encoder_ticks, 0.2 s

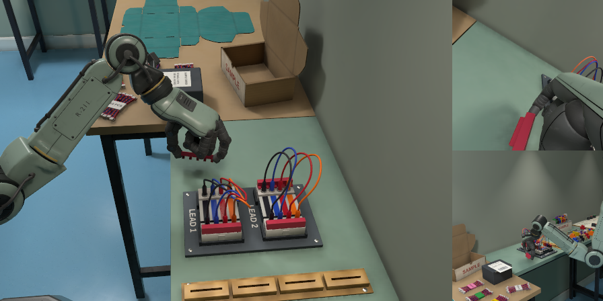R joints -32 7 120 -29 -101 37, 526 181 40, -1 -2 -100, 95 -30 0, 43, tips 20 14 145, 20 97 143, 8 54 76, -13 52 67. Torso joints 557. Base. Camera 516 -525 633, 8 77 -64, 100 -9 1
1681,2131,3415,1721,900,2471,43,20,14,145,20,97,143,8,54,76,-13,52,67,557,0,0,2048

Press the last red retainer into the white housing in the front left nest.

1681,2138,3422,1720,887,2464,27,21,29,144,21,83,142,8,54,76,-13,52,67,557,0,0,2048
